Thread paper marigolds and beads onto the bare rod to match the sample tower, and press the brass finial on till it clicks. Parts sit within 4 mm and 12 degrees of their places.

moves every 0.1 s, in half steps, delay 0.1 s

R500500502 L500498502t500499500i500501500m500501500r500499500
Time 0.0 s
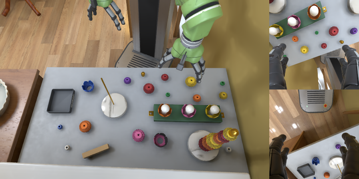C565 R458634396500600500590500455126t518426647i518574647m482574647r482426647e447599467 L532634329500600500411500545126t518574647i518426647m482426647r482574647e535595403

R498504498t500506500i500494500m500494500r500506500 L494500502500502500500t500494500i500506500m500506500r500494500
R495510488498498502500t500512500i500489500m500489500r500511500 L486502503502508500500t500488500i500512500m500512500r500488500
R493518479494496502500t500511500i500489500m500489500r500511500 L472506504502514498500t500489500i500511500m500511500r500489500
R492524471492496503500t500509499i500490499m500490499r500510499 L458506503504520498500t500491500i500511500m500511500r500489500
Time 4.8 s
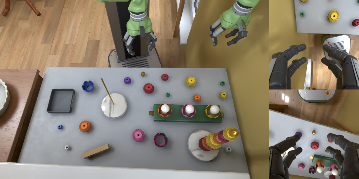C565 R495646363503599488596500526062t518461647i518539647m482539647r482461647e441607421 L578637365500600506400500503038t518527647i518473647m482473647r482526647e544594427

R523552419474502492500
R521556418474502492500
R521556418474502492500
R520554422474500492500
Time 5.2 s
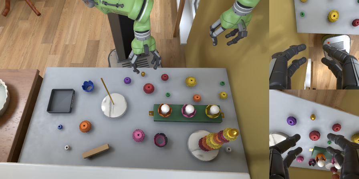C565 R500657345507596472597501525062t518461647i518539647m482539647r482461647e444616418 L578636365500600506400500503038t518527647i518473647m482473647r482526647e543594428

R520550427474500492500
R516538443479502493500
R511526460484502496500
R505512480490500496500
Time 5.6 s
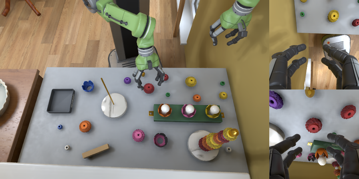C565 R504666331510591459597500524062t518461647i518539647m482539647r482461647e447620414 L578636365500600506400500503038t518527647i518473647m482473647r482526647e543594428

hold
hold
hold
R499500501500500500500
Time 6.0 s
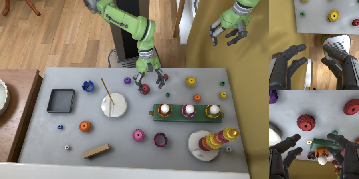C565 R505667330511589456597500524062t518461647i518539647m482539647r482461647e447621414 L578636365500600506400500503038t518527647i518473647m482473647r482526647e543594428

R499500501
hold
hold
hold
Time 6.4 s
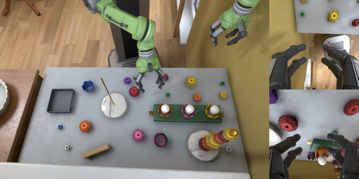C565 R505668330511589456597500524062t518461647i518539647m482539647r482461647e447621414 L578636365500600506400500503038t518527647i518473647m482473647r482526647e543594428

hold
R493498502500506500500
R487498499500512500500
R479498496500522500500
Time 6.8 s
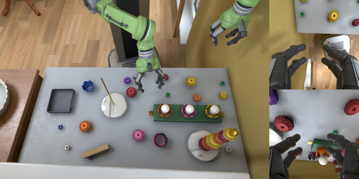C565 R504667330510589456598500522062t518461647i518539647m482539647r482461647e447621414 L578636365500600506400500503038t518527647i518473647m482473647r482526647e543594428

R473498496500530500500
R467500496500534500500
R465500496500536500500
R465498496499536501500
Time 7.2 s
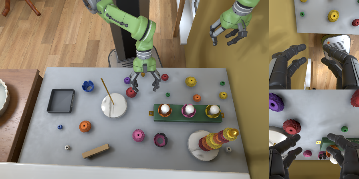C565 R498668328501589455600500501062t518461647i518539647m482539647r482461647e447621414 L578636365500600506400500503038t518527647i518473647m482473647r482526647e543594428

R465498496499538501500
R465498496500538500500
R465498496500538500500
R465498496500536500500
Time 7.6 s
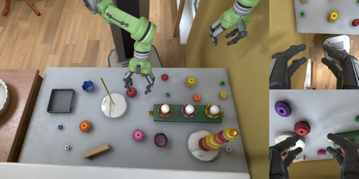C565 R491667327489589456597500474062t518461647i518539647m482539647r482461647e448621413 L578636365500600506400500503038t518527647i518473647m482473647r482526647e543594428

R466498498500536500500
R466498498501536501500
R469498498501532501500
R477498498500526500500
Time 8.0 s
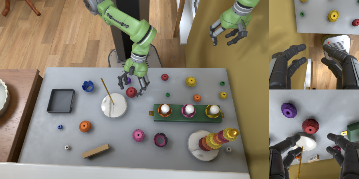C565 R484667327478589461587500451062t518461647i518539647m482539647r482461647e449620411 L578636365500600506400500503038t518527647i518473647m482473647r482526647e543594428

R483500500499518501500
R490500502499510501500
hold
hold
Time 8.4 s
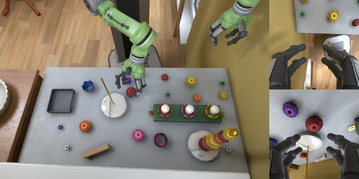C565 R481667326473589463581500441062t518461647i518539647m482539647r482461647e450620409 L578636365500600506400500503038t518527647i518473647m482473647r482526647e543594428

hold
hold
R500498500
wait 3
R499510501500504500500t500501500i500498500m500498500r500502500
R499526501500508500500t500507499i500489498m500489498r500511498
R499542501501510499500t500502500i500498500m500498500r500502500
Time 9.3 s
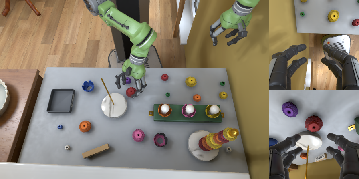C565 R481668326473589463580500440062t518461647i518539647m482539647r482461647e450620409 L578636365500600506400500503038t518527647i518473647m482473647r482526647e543594428

R499550501501508499500t500506499i500492499m500492499r500508499
R499544501t500499501i500503501m500503501r500497501
R499534501
R499516501499500499500
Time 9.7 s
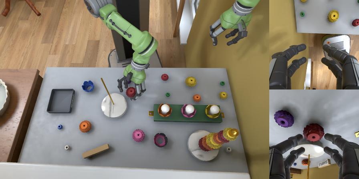C565 R481677326471589466577501436049t518466646i518532646m482532646r482468646e451621408 L578636365500600506400500503038t518527647i518473647m482473647r482526647e543594428

hold
hold
R499500501500498500500t500503500i500497500m500497500r500503500 L496500499500512500500
R500500500500496500500t500509500i500491500m500491500r500509500 L493500496503528500500
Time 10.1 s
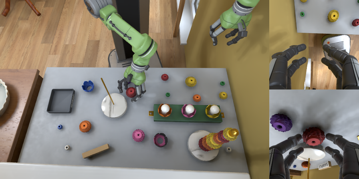C565 R481680326471589465577500436055t518464647i518535647m482535647r482465647e451622408 L578636365500600506400500503038t518527647i518473647m482473647r482526647e543594428

R499500501500496500500t500513500i500488500m500488500r500512500 L487500493506546500500
Rt500513500i500487500m500487500r500513500 L483500489507560498500
R499500501500498500500t500503499i500496499m500498499r500502499 L480500486507570496500
R500496500500496500500t500505498i500489497m500496498r500504498 L479500485507576496500
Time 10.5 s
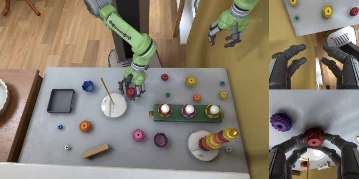C565 R481680326472589465578500438042t518472648i518530648m482524647r482476647e450622409 L576637364503600509405500532038t518527647i518473647m482473647r482527647e543595426

R499482501t500510496i500483494m500492496r500508496 L477502483507576496500e489506492
R499460501t500512496i500483494m500490496r500510496 L477502483506576494500e489504495
R499432499t500514496i500481495m500490497r500510497e500488500 L474502483506576491500e486508500
R496410499i500482496e504484493 L473502485504576493500e485514505
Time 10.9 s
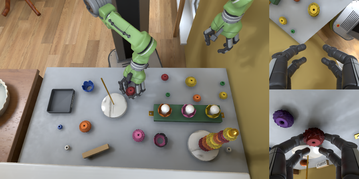C565 R481676326472589464579500439041t518471647i518529646m482516643r482484643e450621409 L572637360512599510435500576038t518527647i518473647m482473647r482527647e541596424

R491394494501498499500m500497500r500503500e505474489 L473500482503576491500
R490390490e504482490 L473500482503576491500e486518509
R487390488503498500500 L470502482500576492500
R488388486503498500500 L469502481500576492500
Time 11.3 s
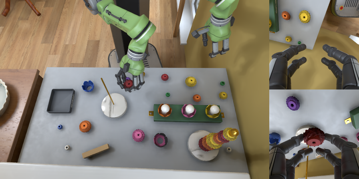C565 R480656325474590464580499440041t518472647i518529647m482511642r482489642e450617408 L567638356522598504484500599038t518527647i518473647m482473647r482527647e538600425

R488386486503496500500 L469502484498576490500
R487386488 L467502485497576492500
R483388486501496501500 L466502486496576493500
R481390485503494500500 L466502486496576493500
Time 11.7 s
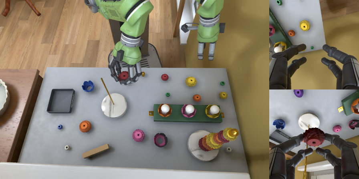C565 R477633322476590464582499442041t518472647i518529647m482511642r482489642e453609402 L560638351526596490537500593038t518527647i518473647m482473647r482527647e535607429

R474392478501490501500 L466502486494574494500
R465398470500486500500 L467502488494568494500
R453418460499480501500e485442480 L474502492494554494500e500526511
R444440454496476501500 L480500495496538496500e500518508
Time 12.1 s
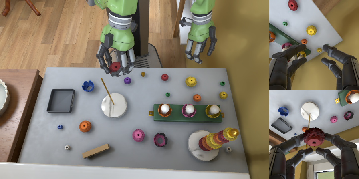C565 R474614318477590464585500447041t518472647i518529647m482511642r482489642e454597396 L554639348522594475575500566038t518527647i518473647m482473647r482527647e534612434

R450462460494478503500 L489498497497520500500
R463474472496484501500 L496500501499508501500
R480488486 L501500501
R493494496499496501500
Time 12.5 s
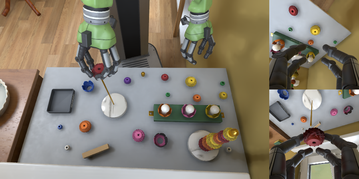C565 R463603309483590459592500462041t518472647i518529647m482511642r482489642e450591393 L551639346517593468588500547038t518527647i518473647m482473647r482527647e534615435

hold
L500498503
hold
hold
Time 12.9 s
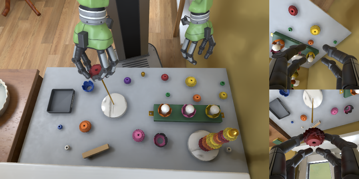C565 R462602308483589458593500463041t518472647i518529647m482511642r482489642e450591392 L551639346516593468588500547038t518527647i518473647m482473647r482527647e534615435

R497516509499502499500
R496534516
R497542514
R497540509
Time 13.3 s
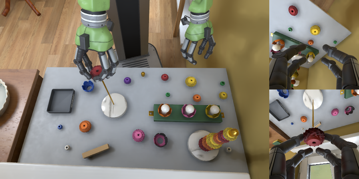C565 R462607309483589458593500463041t518472647i518529647m482511642r482489642e449594394 L551639346516593468588500547038t518527647i518473647m482473647r482527647e534615435

R499536504
R499538501
R501546501496500501500
R500556503492500503500
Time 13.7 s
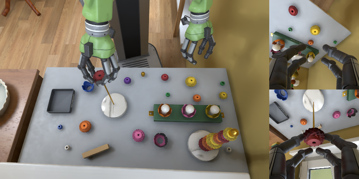C565 R462615310483589458593500462041t518472647i518529647m482511642r482489642e448600396 L551639346516593468588500547038t518527647i518473647m482473647r482527647e534615435

R502564507486500506500
R500570508479500507500
R502578507479500507500
R500584506486500506500
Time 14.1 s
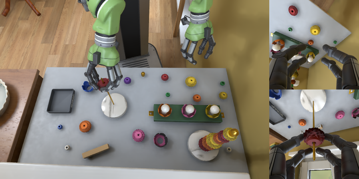C565 R462626310480584450593500462041t518472647i518529647m482511642r482489642e447610404 L551639346516593468588500547038t518527647i518473647m482473647r482527647e534615435

R500590503492500503500
R500594503
R500594503
R499594501
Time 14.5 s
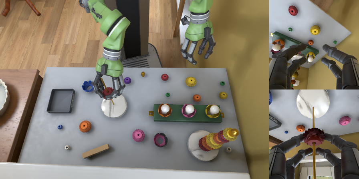C565 R462647310477580444593500462040t518472647i518529647m482511642r482489642e444618411 L551639346516593468588500547038t518527647i518473647m482473647r482527647e534615435

R499594501
R500590503
R500574503
R499554501500498500500
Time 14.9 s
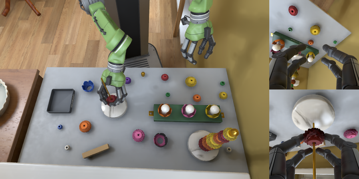C565 R462666310477580444593500462040t518472647i518528647m482511642r482489642e442622414 L551639346516593468588500547038t518527647i518473647m482473647r482527647e534615435

R499528501
hold
hold
hold
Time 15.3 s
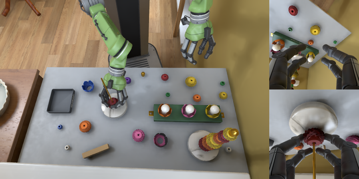C565 R462672310478580444593500463040t518472647i518528647m482511642r482489642e442624415 L551639346516593468588500547038t518527647i518473647m482473647r482527647e534615435

R499498501500498500500t500507499i500491498 Lt500498500i500502500m500502500r500498500
Rt500499500i500499500 Lt500495499i500508498m500508498r500493498
R500498503500496500500i500501500m500501500r500499500 Lt500499500i500502500m500502500r500498500
Rt500499500i500501500m500502500r500498500 Lt500495499i500507499m500507499r500493499
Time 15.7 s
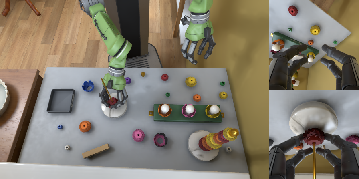C565 R462671310478580444593500464043t518470647i518530647m482511642r482489642e442624415 L551639346516593468588500547030t518524646i518478646m482478646r482523646e534615435

R499500501500496500500t500499500i500502500m500503500r500497500 Lt500500501i500498501m500498501r500501501
R500498503t500498500i500502500m500504501r500496501 Lr500502501
R506496517t500492500i500508500m500516503r500484503
R513494535t500489499i500510499m500522503r500478503 Lt500501500
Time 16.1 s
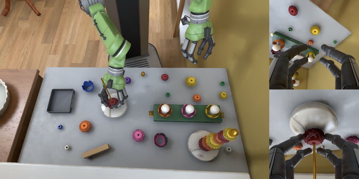C565 R462671311480580444594500466047t518468647i518532647m482515643r482485643e442624415 L551639346516593468588500547030t518524647i518477647m482477647r482523647e534615435

R524490559t500493499i500507499m500520502r500480502
R527486573t500498499i500502499m500513501r500487501
R517484569500496500500t500501500
R497484555503492500500
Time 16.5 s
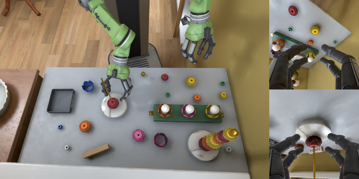C565 R467669323480580443594500466063t518460646i518539646m482537646r482463646e439624422 L551639346516593468588500547032t518524647i518476647m482476647r482524647e534615435

R464480529504486499500e475486543 Le500502500
R434478508507480498500
R409474496508476497500
R399472495510474498500
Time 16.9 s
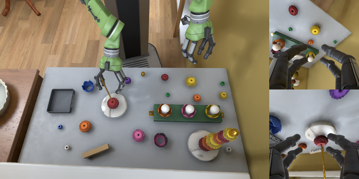C565 R458665328487582444597500477062t518461646i518539646m482538646r482462646e434622431 L551639346516593468588500547032t518524647i518476647m482476647r482524647e534615435

R397468492507474498500
R395472493506478500500
R394472495504486501500
R394474498503492503500
